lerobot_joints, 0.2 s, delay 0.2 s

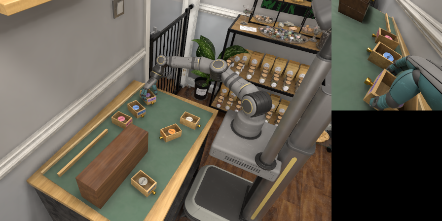R joints 39 83 69 49 -32 68 -58, 600 -12 56, -19 11 -97, 52 85 0, 53, tips 13 6 105, 18 71 105, 3 72 105. Torso joints 481. Base. Camera 99 927 939, 29 -68 -68, -89 -45 7
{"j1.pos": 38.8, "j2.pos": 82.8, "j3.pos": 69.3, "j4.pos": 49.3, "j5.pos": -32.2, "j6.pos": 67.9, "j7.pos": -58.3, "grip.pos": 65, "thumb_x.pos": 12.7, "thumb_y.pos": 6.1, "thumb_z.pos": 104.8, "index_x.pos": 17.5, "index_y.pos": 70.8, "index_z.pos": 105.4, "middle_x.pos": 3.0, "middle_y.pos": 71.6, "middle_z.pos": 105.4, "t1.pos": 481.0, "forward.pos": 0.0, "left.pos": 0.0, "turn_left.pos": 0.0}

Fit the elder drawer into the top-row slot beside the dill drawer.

{"j1.pos": 46.6, "j2.pos": 74.5, "j3.pos": 68.5, "j4.pos": 65.2, "j5.pos": -33.0, "j6.pos": 53.6, "j7.pos": -39.5, "grip.pos": 47, "thumb_x.pos": 13.8, "thumb_y.pos": 29.5, "thumb_z.pos": 101.6, "index_x.pos": 17.1, "index_y.pos": 55.0, "index_z.pos": 103.5, "middle_x.pos": 3.3, "middle_y.pos": 63.0, "middle_z.pos": 104.2, "t1.pos": 480.8, "forward.pos": 0.0, "left.pos": -0.1, "turn_left.pos": 0.0}
